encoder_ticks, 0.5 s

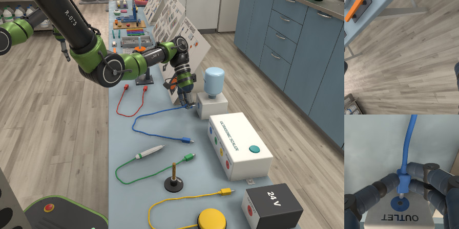R joints 14 19 69 -38 -103 -61, 541 -413 54, 9 -9 -99, 70 71 1, 8, tips 0 -11 142, 12 14 145, -12 15 146. L joints 2 19 86 -3 -111 -4, 649 245 150, 56 3 -83, -83 5 -56, 126, tips 0 75 145, 12 -74 147, -12 -74 147. Torso joints 663. Base. Camera -316 -743 664, 74 34 -58, 43 -90 1
2208,2269,2835,1616,880,1357,8,0,-11,142,12,14,145,-12,15,146,2068,2267,3024,2011,787,2002,126,0,75,145,12,-74,147,-12,-74,147,663,0,0,2048

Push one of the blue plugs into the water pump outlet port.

2214,2278,2822,1616,886,1355,0,0,10,132,12,-6,137,-12,-6,137,2068,2267,3024,2011,786,2002,126,0,75,145,12,-74,147,-12,-74,147,663,0,0,2048
